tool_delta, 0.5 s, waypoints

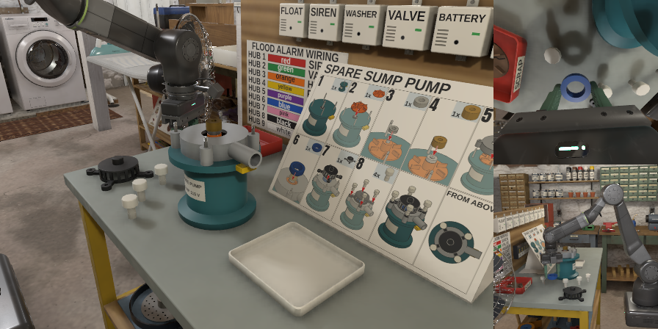R -141 329 832, 0 100 0, -39 0 -92, 55. Base. Camera 396, 0 41 91, 100 1 0

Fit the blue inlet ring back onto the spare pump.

R568559359501500507490 B500500500
